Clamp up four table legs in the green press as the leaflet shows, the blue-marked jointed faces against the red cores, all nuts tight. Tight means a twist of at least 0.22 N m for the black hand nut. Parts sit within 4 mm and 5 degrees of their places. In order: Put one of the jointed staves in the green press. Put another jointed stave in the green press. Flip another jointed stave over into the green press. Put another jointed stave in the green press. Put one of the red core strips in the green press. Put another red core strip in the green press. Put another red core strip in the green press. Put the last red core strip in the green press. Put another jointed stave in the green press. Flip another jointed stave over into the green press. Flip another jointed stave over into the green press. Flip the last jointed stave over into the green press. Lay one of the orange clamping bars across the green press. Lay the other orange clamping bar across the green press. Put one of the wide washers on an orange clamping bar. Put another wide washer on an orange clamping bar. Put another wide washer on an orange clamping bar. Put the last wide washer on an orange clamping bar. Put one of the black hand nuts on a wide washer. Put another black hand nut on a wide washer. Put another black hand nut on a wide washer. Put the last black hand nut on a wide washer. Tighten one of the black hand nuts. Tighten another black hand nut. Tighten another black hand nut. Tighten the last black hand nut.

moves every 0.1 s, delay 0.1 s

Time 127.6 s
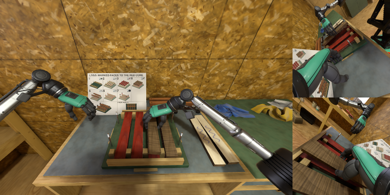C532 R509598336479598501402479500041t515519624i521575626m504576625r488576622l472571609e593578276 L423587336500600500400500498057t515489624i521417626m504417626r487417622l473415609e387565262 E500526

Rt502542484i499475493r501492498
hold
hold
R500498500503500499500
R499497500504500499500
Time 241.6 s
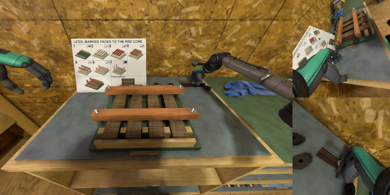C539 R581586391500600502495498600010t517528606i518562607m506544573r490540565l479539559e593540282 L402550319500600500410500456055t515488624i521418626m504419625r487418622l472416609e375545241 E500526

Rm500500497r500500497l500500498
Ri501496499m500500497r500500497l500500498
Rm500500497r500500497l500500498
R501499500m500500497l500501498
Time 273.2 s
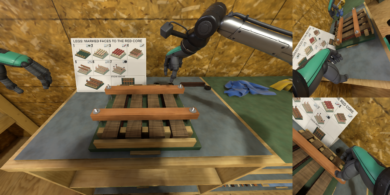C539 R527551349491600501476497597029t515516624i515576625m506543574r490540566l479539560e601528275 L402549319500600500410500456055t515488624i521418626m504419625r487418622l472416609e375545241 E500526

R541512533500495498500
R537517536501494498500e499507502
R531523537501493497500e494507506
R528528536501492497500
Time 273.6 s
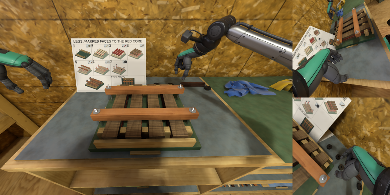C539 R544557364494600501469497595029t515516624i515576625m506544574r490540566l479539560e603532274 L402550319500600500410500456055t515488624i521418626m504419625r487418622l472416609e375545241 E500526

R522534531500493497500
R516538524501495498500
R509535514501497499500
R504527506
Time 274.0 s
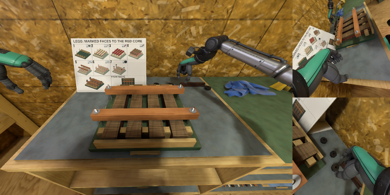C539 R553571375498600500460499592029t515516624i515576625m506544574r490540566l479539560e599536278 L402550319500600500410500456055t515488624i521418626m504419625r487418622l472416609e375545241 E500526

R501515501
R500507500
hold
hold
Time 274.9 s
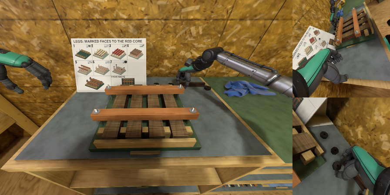C539 R554579377499600502460498592029t515516624i515576625m506544574r490540566l479539560e599541278 L402550319500600500410500456055t515488624i521418626m504419625r487418622l472416609e375545241 E500526

R500514500e501502499
R500511499
R500504500
hold
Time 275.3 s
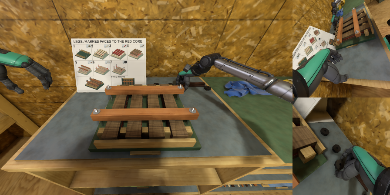C539 R554585377499600502461498592029t515516624i515576625m506544574r490540566l479539560e600542277 L402550319500600500410500456055t515488624i521418626m504419625r487418622l472416609e375545241 E500526

hold
hold
Rt500506500i499495500
R500500499
Rt500505500i500495500
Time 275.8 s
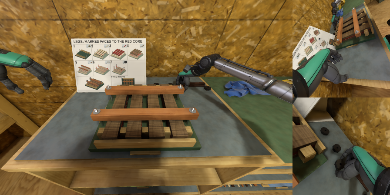C539 R554585377499600502461498592023t515520625i515573625m506543574r490540566l479539560e600543277 L402550319500600500410500456055t515488624i521418626m504419625r487418622l472416609e375545241 E500526

Rt500505500i500495500
Ri500495500
Rt500500499i500499500
Rt500505499i501495499r500500499l500500499
Rt501511497i502489497m500500497r500500497l501500497
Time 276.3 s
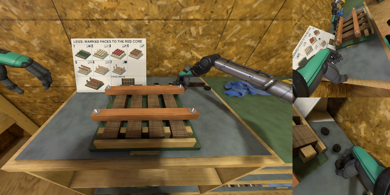C539 R554585377499600502461498592019t515522625i515570626m506543574r490540566l479539560e600543277 L402550319500600500410500456055t515488624i521418626m504419625r487418622l472416609e375545241 E500526

Rt501515497i502486496
Rm500500497r500500497l501501497
Rm500500497r500500497l501500497
Rm500500497r500500497l500500498
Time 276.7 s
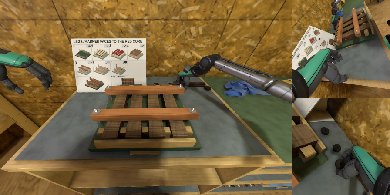C539 R555585377499600502461498592017t515524624i516569625m506544571r490540563l479539557e600543277 L402550319500600500410500456055t515488624i521418626m504419625r487418622l472416609e375545241 E500526

R500493500m500500497r500500497l500500498
R500482500
R500467500m500500497r500501497l500501498
R499455499
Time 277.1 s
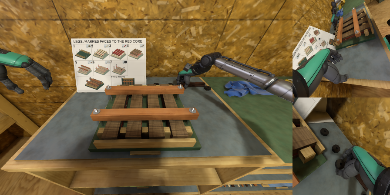C539 R555582377499600502461498592017t515524624i516569625m507544567r491540560l479540554e599542277 L402550319500600500410500456055t515488624i521418626m504419625r487418622l472416609e375545241 E500526

R495448493500501500500t502514497m500500497l500501498
R488449483500504499500m500501498r499501499e503477497
R481457472500506499500e508479492
R474468463499508500500e510484490
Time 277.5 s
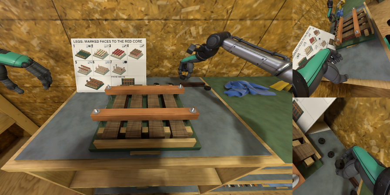C539 R552563374500600503463497593017t515524624i515569625m507544564r490541557l479541552e599534277 L402550319500600500410500456055t515488624i521418626m504419625r487418622l472416609e375545241 E500526

R467478459499508500500m500501499r500501499l500501499e507487492
R462486459499508500500
R457490462500507500500
R454495465499505499500
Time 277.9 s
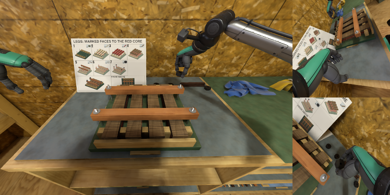C539 R539553358500600503473497596018t515524624i515569625m506545563r490542556l478542551e602529274 L402550319500600500410500456055t515488624i521418626m504419625r487418622l472416609e375545241 E500526

R451497468499503499500
R450498470500503500500e479489513
R450499470500503500500
R451499470
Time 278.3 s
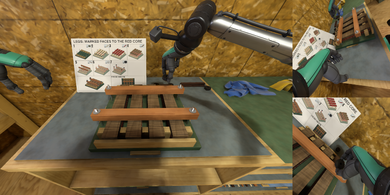C539 R520551345500600503479497598018t515524624i515569625m506545562r490542556l478542551e597525278 L402550319500600500410500456055t515488624i521418626m504419625r487418622l472416609e375545241 E500526

R450499470499502500500
R450498470500503500500e466489514
R450498470500503500500e462485512
R450499470500502500500
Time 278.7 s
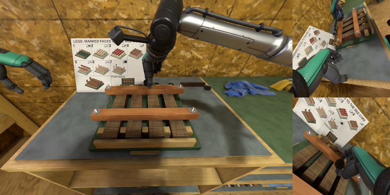C539 R499551333500600502483498598018t515524624i515569625m506545562r490542556l478542551e584521284 L402550319500600500410500456055t515488624i521418626m504419625r487418622l472416609e375545241 E500526

R450499470500502500500
R450499470500503500500
R451498471500503500500
R452498471500502500500e451490501
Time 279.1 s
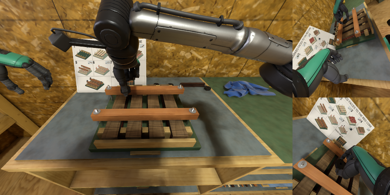C539 R478551320500600502486498599018t515524624i515569625m506545562r490542556l478542551e567517288 L402550319500600500410500456055t515488624i521418626m504419625r487418622l472416609e375545241 E500526

R459501475501502500500e458491497
R470505482
R483506490500501501500
R494502497
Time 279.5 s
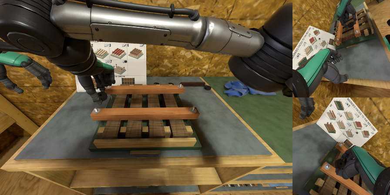C539 R462551310501600502489498599018t516524624i515569625m506545562r490542556l478542551e550513287 L402549319500600500410500456055t515488624i521418626m504419625r487418622l472416609e376545241 E500526

hold
hold
hold
hold
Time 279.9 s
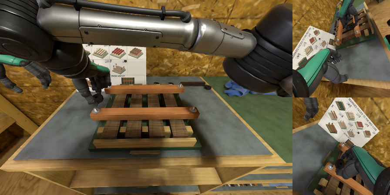C539 R460551309500600502490498599018t516524624i515569625m506545562r490542556l478542551e548513287 L402549318500600500410500456055t515488624i521418626m504419625r487418622l472416609e375545241 E500526

hold
R499501498
R498502497
R497503496
R497503497
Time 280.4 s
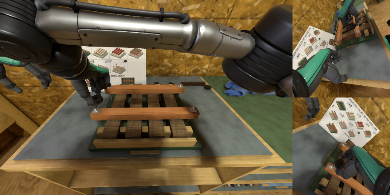C540 R459552308500600502490498599018t516524624i515569625m506545562r490542556l478542551e548513287 L402549318500600500410500456055t515488624i521418626m504419625r487418622l472416609e375545241 E500526

R497503497
R497502497499500501500
R497502496
R497503496
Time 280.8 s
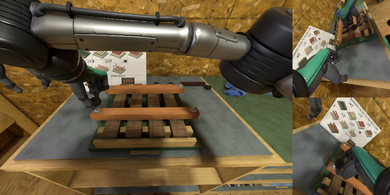C540 R458553307499600501490499599018t516524624i515569625m506545562r490542556l478542551e547514287 L402549318500600500410500456055t515488624i521418626m504419625r487418622l472416609e375545241 E500526

R497504497500499500500
R498504498
R499505499
R500505500
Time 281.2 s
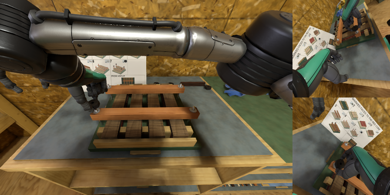C540 R457555306499600501489499599018t516524624i515569625m506545562r490542556l478542551e546515287 L402549318500600500410500456055t515488624i521418626m504419625r487418622l472416609e375545241 E500526

R500505500
R501504500
R501504499
R500504499
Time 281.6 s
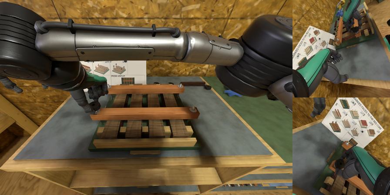C540 R457557306499600501489499599018t516524624i515569625m506545562r490542556l478542551e546516287 L402549318500600500410500456055t515488624i521418626m504419625r487418622l472416609e375545241 E500526

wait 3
Rt500507499i500493499
Rt500499500i500499500
Ri500501500
R501501500t500498500i500501500
Rt500498500i500502500
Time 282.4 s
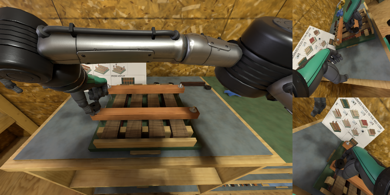C540 R457558306499600501489499599021t516522624i515571625m506545562r490542556l478542551e546516288 L402549318500600500410500456055t515488624i521418626m504419625r487418622l472416609e375545241 E500526

Rt500497500i500502500
Rt500495500i500505500m500499504r500500503l500499503
Ri500504500m500498507r500499504
Rm500498507r500497504l501498506
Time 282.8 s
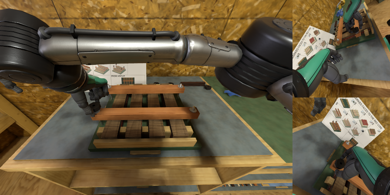C540 R457558306499600501489499599027t515518624i515576625m506544566r490542559l478541553e546516288 L402549318500600500410500456055t515488624i521418626m504419625r487418622l472416609e375545241 E500526

Rm500500506r500499505l500499503
R500495500m500500505r500500504l500500503
R500489500r500501503l500500502e500490497
R505484502r500500502e505482494
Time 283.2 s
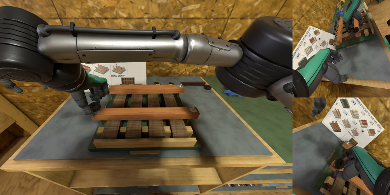C540 R457557306499600501489499599028t515517624i515576625m506543573r490540563l478540557e546516288 L402549318500600500410500456055t515488624i521418626m504419625r487418622l472416609e375545241 E500526

R516483507r500500502e518482495
R530488513500499500500l500500501e531492499
R542493518r500500501e544501501
R550497521499498500500e551506500
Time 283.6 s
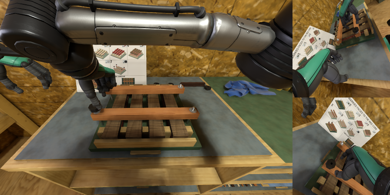C539 R465552310499600501488498599028t515517624i515576625m506543574r490541566l478540559e553511286 L402549319500600500410500456055t515488624i521418626m504419625r487418622l472416609e376545241 E500526

R552499521499498500500l501499501
R551499521500498500500
R550501521500498500500
R550499522500498500500
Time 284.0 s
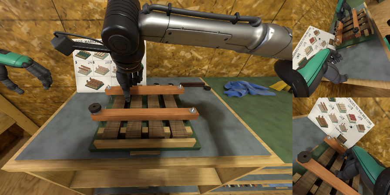C539 R486552319498600501485498599028t515517624i515576625m506543574r490540566l479539560e573515286 L402550319500600500410500456055t515488624i521418626m504419625r487418622l472416609e375545241 E500526

R551499522499498500500
R551499521
R551499521500498500500
R550499521500498499500
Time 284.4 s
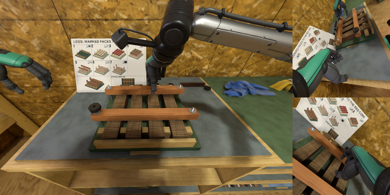C539 R507552328498600501483499598028t515517624i515576625m506543574r490540566l479539560e591520280 L402550319500600500410500456055t515488624i521418626m504419625r487418622l472416609e375545241 E500526

R550499522500498500500
R550499522500498500500
R551500522500498500500e525508479
R551500522500498500500e521505480
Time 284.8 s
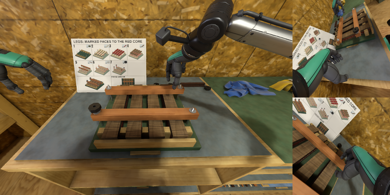C539 R528552337499600501480499598028t515517624i515576625m506543574r490540566l479539560e604526272 L402550319500600500410500456055t515488624i521418626m504419625r487418622l472416609e375545241 E500526

R551499522500498500500
R550499522500498500500
R550498522500498500500
R551500522500498500500
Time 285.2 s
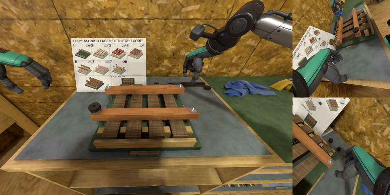C539 R549551346499600501477499597028t515517624i515576625m506543574r490540566l479539560e612528264 L402549319500600500410500456055t515488624i521418626m504419625r487418622l472416609e375545241 E500526

R550500522500498500500
R549504524500497500500e504503495
R547508527501496500500e501502499
R544513529501496500500
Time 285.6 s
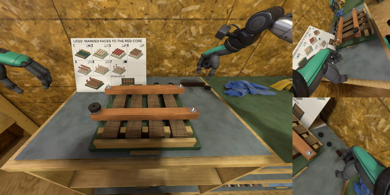C539 R570552356499600500473499596028t515517624i515576625m506543574r490540566l479539560e614530261 L402549319500600500410500456055t515488624i521418626m504419625r487418622l472416609e375545241 E500526

R541518531500495500500
R538522532500493500500
R535525533501493500500
R530530530501494500500
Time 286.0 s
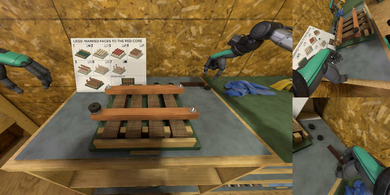C539 R587560369498600500465499594028t515517624i515576625m506543574r490540566l479539560e611533266 L402549319500600500410500456055t515488624i521418626m504419625r487418622l472416609e375545241 E500526

R523535524501495500500
R514534515501497500500
R506528506
R501517502501499500500
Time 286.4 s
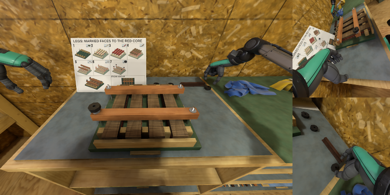C539 R595574377498600500460499592028t515517624i515576625m506543574r490540566l479539560e605537273 L402549319500600500410500456055t515488624i521418626m504419625r487418622l472416609e375545241 E500526

hold
R500501500
hold
hold
hold
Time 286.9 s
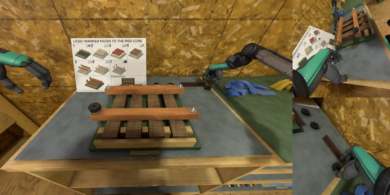C539 R595577377498600501459499591028t515517624i515576625m506543574r490540566l479539560e605539273 L402549319500600500410500456055t515488624i521418626m504419625r487418622l472416609e375545241 E500526

R502505499500501499500
R504510499501502498500
R504515499
R502515500
R500513500e501502499
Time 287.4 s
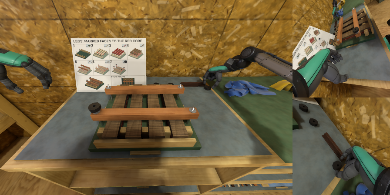C539 R597580377500600502461498592028t515517624i515576625m506543574r490540566l479539560e606541272 L402549319500600500410500456055t515488624i521418626m504419625r487418622l472416609e375545241 E500526

R500509500
R500504500
R500502499
hold
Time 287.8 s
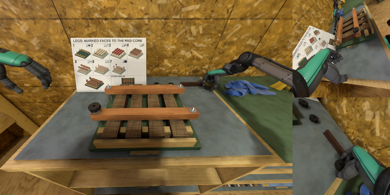C539 R597584377500600502461498592028t515517624i515576625m506543574r490540566l479539560e606542272 L402549319500600500410500456055t515488624i521418626m504419625r487418622l472416609e375545241 E500526

hold
Rt500503500i500498500
Rt500505500i500495500
hold
Rt499504500i500495500
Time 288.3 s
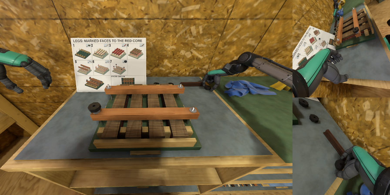C539 R597585377500600502461498592024t515519624i515574625m506543574r490540566l479539560e606542272 L402549319500600500410500456055t515488624i521418626m504419625r487418622l472416609e375545241 E500526

Rt499504500i500495500
Rt500504500
Rt500502500i500498500
Rt501507498i501493498m500500499r500500498l500500498
R500500500t501512497i502487497m500500497r500500497
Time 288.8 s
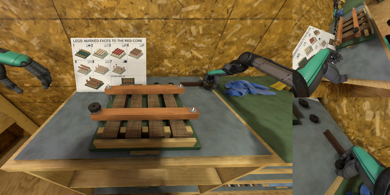C539 R597584377500600502461498592019t515523625i515570626m507543574r490540566l479539560e606542272 L402549319500600500410500456055t515488624i521418626m504419625r487418622l472416609e375545241 E500526

Rt501514497i502486497m500500497r500500497l501500497
Rt501514497i502486497m500500497r500500497
Rm500500497r500500497l501501497
R500498500m500500497r500500497
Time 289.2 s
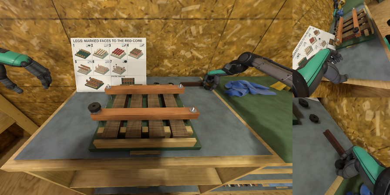C539 R597585377500600502461498592017t515524624i516569625m507543571r490540563l479539557e606542272 L402549319500600500410500456055t515488624i521418626m504419625r487418622l472416609e375545241 E500526

R500489500m500500497r500500497l500500498
R500477500m500500497r500500497l500500498
R499463499
R497453498m500500497r500501498l500501498
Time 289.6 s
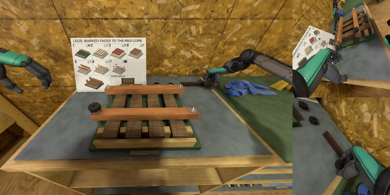C539 R597579377500600502461498592017t515524624i516569625m507543566r491540559l479540553e606539272 L402549319500600500410500456055t515488624i521418626m504419625r487418622l472416609e375545241 E500526

R491449492500501499500
R484453484500503499500e510480488
R474463474500504500500t502514497m500501499r499501499l500501499
R467474467499505500500
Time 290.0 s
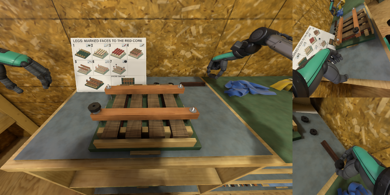C539 R593561374501600502462498593017t515524624i516569625m507543564r491541557l479541552e607533270 L402549319500600500410500456055t515488624i521418626m504419625r487418622l472416609e375545241 E500526

R461482466499505500500
R457486469499505500500r500502499
R452491475500504500500
R448494481500504500500
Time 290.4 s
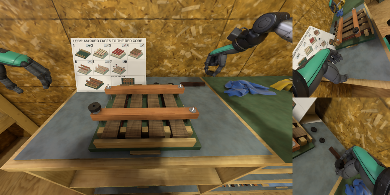C539 R575552360501600502470498595018t516524624i516569625m507544563r490543556l478541551e614530262 L402549319500600500410500456055t515488624i521418626m504419625r487418622l472416609e375545241 E500526

R446496488
R445497492499502500500e485490516
R445499494
R445499494500501500500
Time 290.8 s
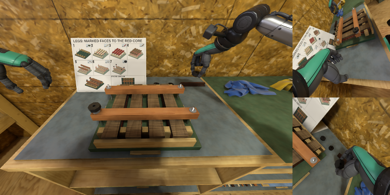C539 R556551356501600502473498596018t516524624i516569625m507544563r490543556l478541551e611529266 L402549319500600500410500456055t515488624i521418626m504419625r487418622l472416609e375545241 E500526

R445500494500501501500
R445499495500502500500
R445499495500502500500e472490520
R445499495e468488520
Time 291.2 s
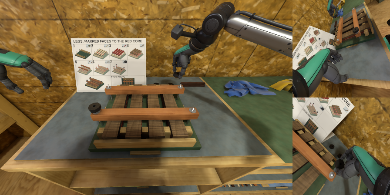C539 R533551353501600502475499597018t516524624i516569625m507544563r490543556l478541551e601526275 L402550319500600500410500456055t515488624i521418626m504419625r487418622l472416609e375545241 E500526

R445499495500501500500
R445499494501501500500
R445499494501502500500
R445499495e458492515
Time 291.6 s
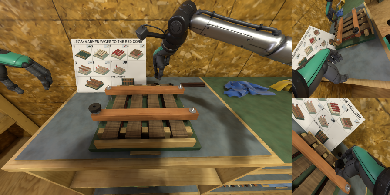C539 R511551352501600502477499597018t516524624i516569625m507544563r490543556l478541551e587522283 L402550319500600500410500456055t515488624i521418626m504419625r487418622l472416609e375545241 E500526

R445499495500502500500e455490512
R445499495
R444497494501501501500
R445500494501501501500
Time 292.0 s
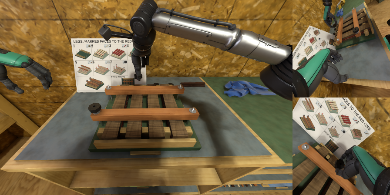C539 R488551349501600501479499598018t516524624i516569625m507544563r490543556l478541551e569519288 L402550319500600500410500456055t515488624i521418626m504419625r487418622l472416609e375545241 E500526

R446499495501502500500
R449500495e450494496
R461502496e462496495
R475506497
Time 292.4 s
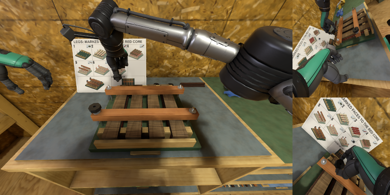C539 R466551347501600501481499598018t516524624i516569625m507544563r490543556l478541551e548518288 L402550319500600500410500456055t515488624i521418626m504419625r487418622l472416609e375545241 E500526

R489504499
hold
R501500500500501501500
hold
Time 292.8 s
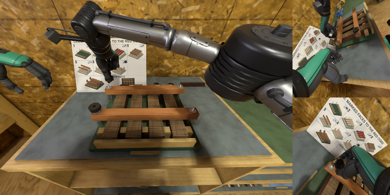C539 R459552346501600502481498598018t516524624i516569625m507544563r490543556l478541551e541518287 L402550319500600500410500456055t515488624i521418626m504419625r487418622l472416609e375545241 E500526

hold
R500499500
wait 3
R499501499
R497502498
